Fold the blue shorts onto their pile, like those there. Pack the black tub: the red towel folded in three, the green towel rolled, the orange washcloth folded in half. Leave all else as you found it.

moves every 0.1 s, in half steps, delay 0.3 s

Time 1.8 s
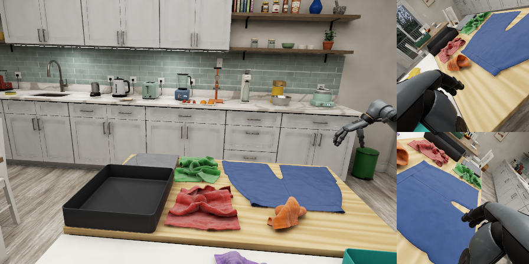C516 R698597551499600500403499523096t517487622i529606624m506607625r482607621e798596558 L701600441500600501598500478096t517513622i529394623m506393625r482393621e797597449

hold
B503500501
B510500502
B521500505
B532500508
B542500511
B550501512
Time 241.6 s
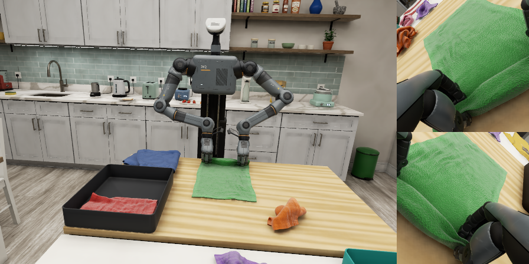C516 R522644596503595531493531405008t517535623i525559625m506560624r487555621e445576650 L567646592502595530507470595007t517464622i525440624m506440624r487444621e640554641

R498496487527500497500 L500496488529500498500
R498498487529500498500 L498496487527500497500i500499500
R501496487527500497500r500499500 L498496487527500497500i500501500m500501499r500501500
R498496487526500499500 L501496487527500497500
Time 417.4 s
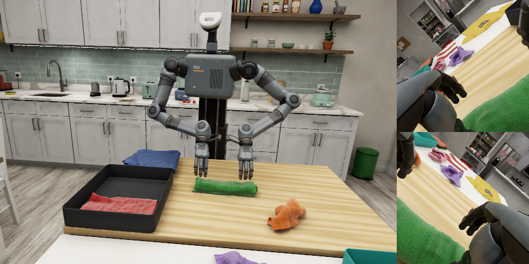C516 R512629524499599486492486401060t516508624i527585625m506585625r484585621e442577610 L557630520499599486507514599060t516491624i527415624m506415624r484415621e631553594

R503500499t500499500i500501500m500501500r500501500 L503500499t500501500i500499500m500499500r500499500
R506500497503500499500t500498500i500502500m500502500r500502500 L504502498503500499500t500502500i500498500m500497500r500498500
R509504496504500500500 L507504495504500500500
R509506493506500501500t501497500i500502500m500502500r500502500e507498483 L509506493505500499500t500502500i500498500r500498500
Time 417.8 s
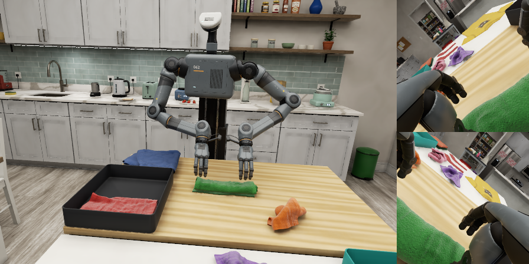C516 R512629523499599486492486401061t516508624i527585625m506585625r484585621e442577610 L557630519499599486507514599060t516492624i527415624m506415624r484415621e631553594

R509508493507500500500i500502500m500502500r500502500 L509508493505500499500t500503500i500498500m500498500r500498500
R507510495505500499500t500497500i500503500m500503500r500502500 L507510495504502500500r500498500
R506514497504500500500r500502500 L506512497504500500500t501503500i500498500m500497500r500497500
R506514497504500500500t500498500i500502500m500503500r500503500 L505514496504500500500i500498500
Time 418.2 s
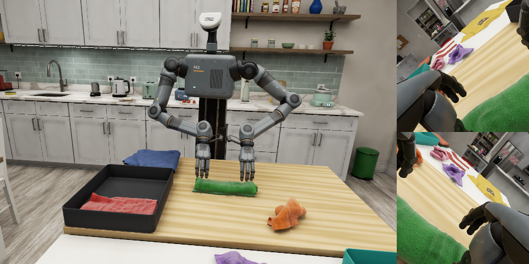C516 R514630522499599490492490401066t517506624i527587625m506588625r484588621e444577607 L559631518499600490507510599065t516494624i527412624m506412624r484412621e631552593

R506516497t500498500i500502500 L503518495504500500500t500503500i500497500m500497500r500497500
R503518495503500499500t500497500i500503500m500503500r500503500 L503520495503500499500t500502500
R502520497504500500500 L501520498503500499500t500502500i500498500m500498500r500498500e494502490
R499520497504500500500m500501500 L501520498503500499500e494502490
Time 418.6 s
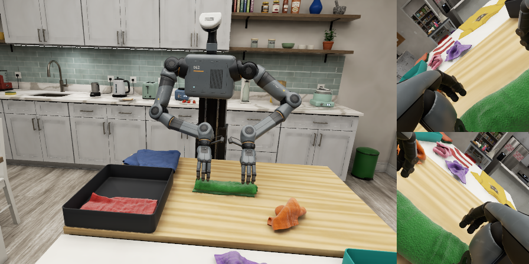C516 R515633522499600493492493401071t517503624i528590625m506591625r483591621e446577606 L560635517499600493508507599071t517497624i528410624m506409624r483409621e631553592

R500526500503500499500 L502526497503500499500e491510495
R500532500503500499500 L500532500504500500500
R500534500503500499500 L500534500
R500530500 L500530500503500499500
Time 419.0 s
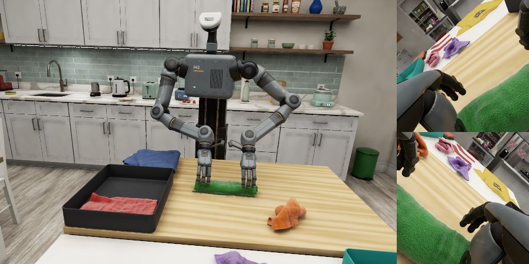C516 R515638521499600496492496400075t517501624i528592625m506593625r483593621e448577605 L560640517500600495508505600074t517498624i528408624m506408624r483408621e629554590

R499524502 L499524502
R499518502 L499518502
R500510500
L500502500
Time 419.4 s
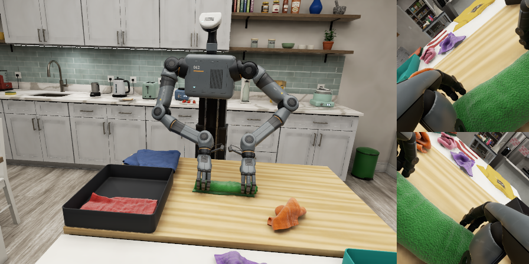C516 R515645521499600497493497400075t517501624i528592625m506593625r483593621e450578605 L560646517500600498508502600074t517499624i528408624m506408624r483408621e627557590

R500500500
hold
Lt500501500
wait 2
Rt500501500r500496500 L499500502t500498500i500502500m500501500r500505500
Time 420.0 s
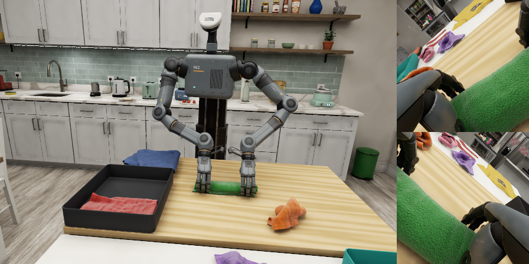C516 R515646521500600497492497400075t517501624i528592625m506593625r483593621e450578605 L560647517500600498508502600075t517499624i528408624m506408624r483408621e626558591

R501500503t500506500i500497500m500498500r501494500 Lt500493500i500505500m500502500r501507500
Rt500510501i500494501m500497500 L501500503t500495500m500505500r500504500
R501500503t500512501i499493501m500496500r500497500 L501500503m500502500r500504500
R501500503t501511500i500493500m500495500r500497500 L500500504t500493500i500505500m500503500r500505500
Lt500488500i499508500m500504500
R499502502t500506499i500495499m500496500r500496500 L501502503t501488500i499508500m500505500r500504500
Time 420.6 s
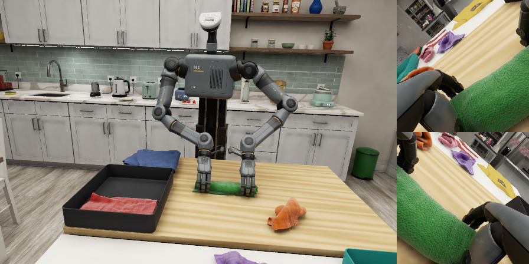C516 R516646522500600497492497400063t517509624i527587626m506590625r484587621e450578605 L560647518500600498508502600066t517494624i527413624m506411624r484413621e627558591

R498500503t500508498i500493499m500493499r501493500 L501502503t501489499i499507500m500506500r500505500
R500500504t500508498i499493499m500492499r501492500 Lt500491499i499507500m500507500r501506500
Rt500508499i499493500m500493500r501493500 L498500503t500492499i499508500m500507500r501506500
R501502503t500507500i499493500m500494500r501493500 L500500504t500492499i499508499m500506499r501506500
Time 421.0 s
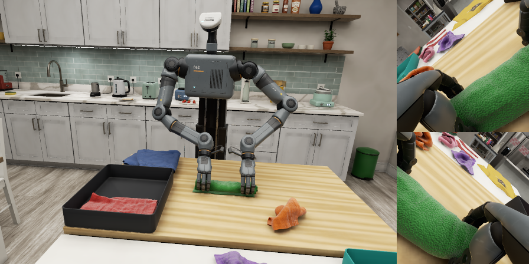C516 R515646522500600497492497400049t517518623i527581625m506584624r484582621e450578606 L560648518500600498508502600049t517483624i527421624m506416624r484419621e627558591

Rt500506500i500494500m500495500 Lt501492499i499507499m500506499r501506500
R499502502t500506499i500494499m500494499r501494500 L501500503t501492499i500506499m500505500r501506500
R498502503t500506499i500495499m500494500r500495500 Li500505500m500505500r500505500
Rt500506499i500495499m500495500r500495500 L499502502t500493499i500505500m500504500r500504500
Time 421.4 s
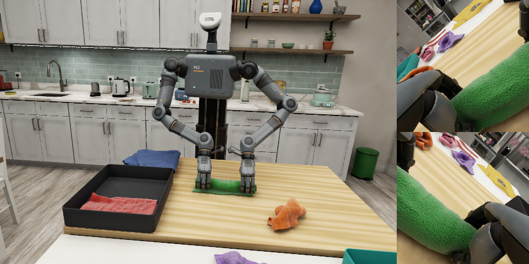C516 R516646523500600497492497400032t518526623i526573624m506576624r485574621e450578606 L560647519500600498508502600034t517476623i526428624m506424624r485427621e627558592

Rt500505499i500496500m500496500r500496500 L499502502t500493499i500506500m500504500r500504500
R499500502t500505499i500495500m500496500r500496500 Lt500492499i500506499m500504500r500504500
R501500503t500505499 L501500503t501491498i500506498m500504499r500504500
R500502504t500506499i500495499m500496499r500497500 L500500504t501491498i499506498m500504499r500505500
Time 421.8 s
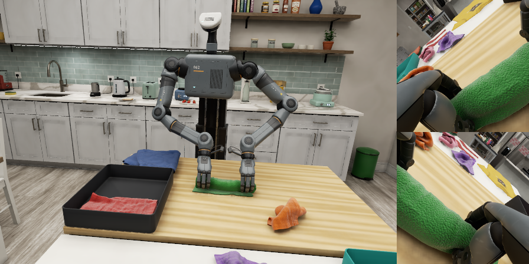C516 R516646523500600497492497400024t518530622i526569624m506571624r486568621e450579607 L560648519500600498508502600028t517474623i525431624m506428624r485431621e627558592

Ri500495499m500496499r500497500 L500502504t501491498
Rt500506499r500497500 L501502503i500505500
R500500500t500506499i500495499r500497500
Ri500495499 Lm500502500r500503499
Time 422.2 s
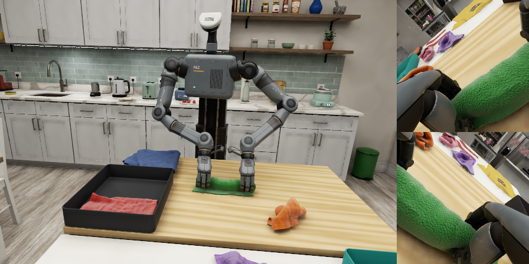C516 R516646524500600497492497400021t518531622i525567624m506569624r486566621e450579607 L560647520500600498508502600024t517473623i525434623m506431624r486434622e627558592

Rt500507498m500496499 L502502501t501491498i500506499m500503500
Ri500495499r500498499 Lt501490498r500504499
R501500503
Lt500490498i500506499m500503500
Rt500506499i500494499 Lt500490498
Lm500503499r500504500
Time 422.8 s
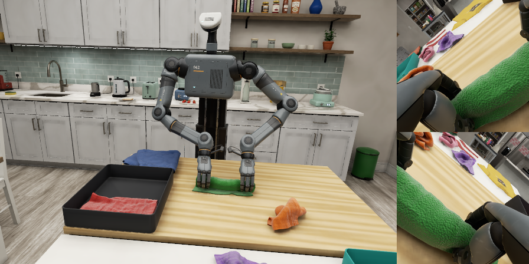C516 R516646524500600497492497400019t518532622i525566624m506567624r486564621e450579607 L560647520500600498508502600022t518472623i525435624m506433624r486435621e627558593

Rr500498500 Lt500489497i499507498m500503499
Rt500507498m500496499
Rt500508498
Rr500498500
L502502501r500503499
hold
R500502500
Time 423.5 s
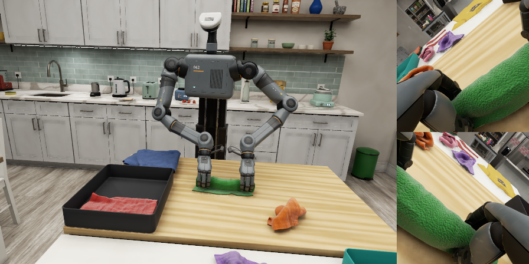C516 R516646524500600497492497400018t518532622i525566624m506567624r486563622e450579607 L560647520500600498508502600020t517471623i525436624m506434624r486438622e627558593

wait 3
R499490497503500499500e493494491 L501490498
R499476495 L501478498
R500462493503500499500m500496499 L500466496503500499500
R498454492503500499500i500494498 L500458493504500500500t501490498
R497452489504500500500 L496452491504500500500
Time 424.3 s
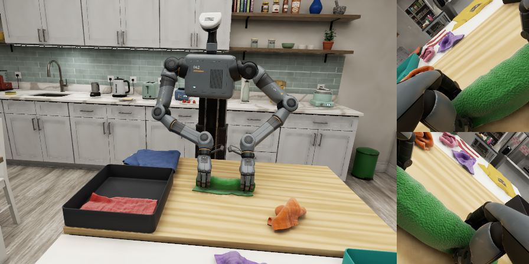C516 R516644524500600498493498400018t518532622i525566624m506567624r486562622e449578606 L560645520500600498508502600018t517470623i525437624m506435624r486438622e628557593

R497452489504500500500r500498499 L496452491e515470479
R497452489505500499500 L497452489505500499500m500503500r500502499e513470478
R496452486505500499500 L497454489507500500500e509472480
R496454486506500501500r500499500 L495452488505500499500t501490497e507476481
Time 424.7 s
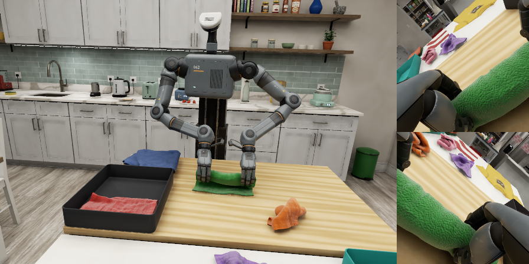C516 R515634522500600501493501400018t518531623i525565624m506566624r486562621e447577604 L560636519500600500508500600018t517470623i525437624m506435624r486439621e631551589

R495454485506500501500 L496452486505500499500t501489497i499507499m500503499r500502500e508474479
R494454487505500499500 L496452486505500499500
R495452485504500500500 L495454485505500499500
R492456486504500500500 L492454486504500500500r500502500
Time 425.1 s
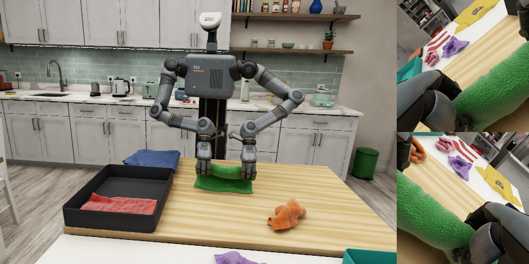C516 R514624519500600506492506400018t518531623i525565624m506566624r486561621e447575601 L559626516500600505508495600017t517470623i525437624m506436624r486440621e633546585

R490454485504500500500e493486480 L492454486504500500500t501488497m500503499
R487454486 L491456488
R487456486503500499500 L489456487503500499500r500502499
R487462486503500499500 L488460488503498499500i499507498
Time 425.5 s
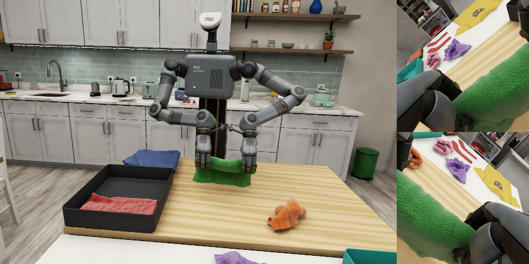C516 R513614516501600509492509401018t518531623i525565624m506566624r486561621e446573597 L558616513500600508508492599017t517470623i525438625m506436624r486440622e633542581

R488466488 L488464488503498499500
R491474492502500501500 L489474491503500499500r500502500
R494482494 L492482493
R497490498 L497492498
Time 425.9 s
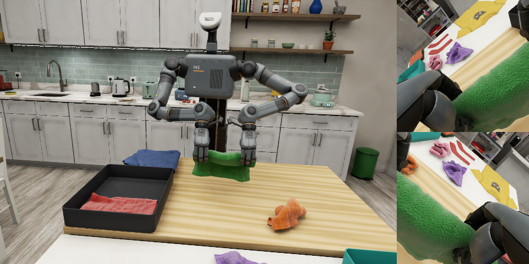C516 R510606514501599510493510401018t518531623i525565624m506566624r486561621e445571594 L555607511501600510507490599017t517471623i525438625m506437624r486441621e633539578

R498496499
hold
hold
hold
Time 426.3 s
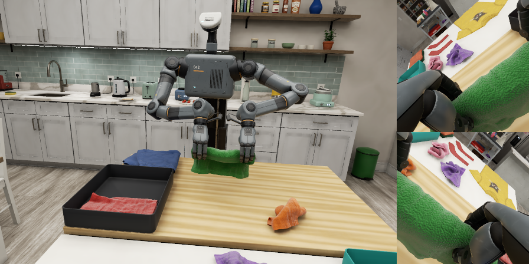C516 R509603513501599511493511401018t518531623i525565624m506566624r486561621e445570593 L554605510501599510508490599017t517471623i525438625m506437624r486441622e632539577

hold
hold
hold
hold
